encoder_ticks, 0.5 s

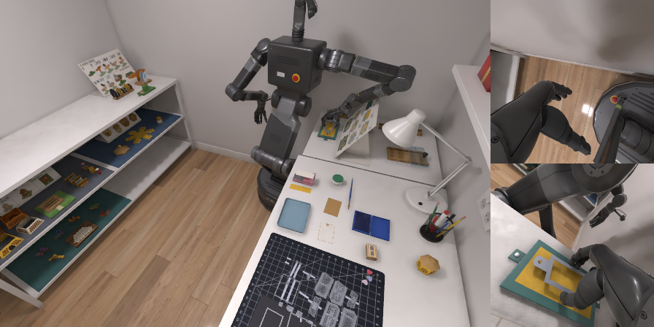R joints 61 81 -126 130 -98 24 110, 95 -233 799, -1 1 -100, -23 97 2, 53, tips 14 13 124, 24 80 125, 6 81 125, -10 41 61, -22 40 55. L joints -45 21 1 113 10 -70 73, 68 298 656, -29 -45 -85, -34 -78 53, 96, tips 15 12 123, 21 -106 124, 4 -106 125, -13 -107 122, -28 -104 102. Torso joints 361. Base. Camera -1271 -694 1710, 55 50 -67, 63 -77 -6
2740,2966,613,3532,930,2324,3297,53,14,13,124,24,80,125,6,81,125,-10,41,61,-22,40,55,1538,2286,2064,3335,2167,1252,2882,96,15,12,123,21,-106,124,4,-106,125,-13,-107,122,-28,-104,102,361,0,0,2048

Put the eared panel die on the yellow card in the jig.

2724,2945,611,3510,928,2304,3297,38,14,17,124,23,78,125,6,79,125,-10,41,61,-21,40,55,1538,2286,2064,3335,2167,1252,2882,96,15,12,123,21,-106,124,4,-106,125,-13,-107,122,-28,-104,102,361,0,0,2048
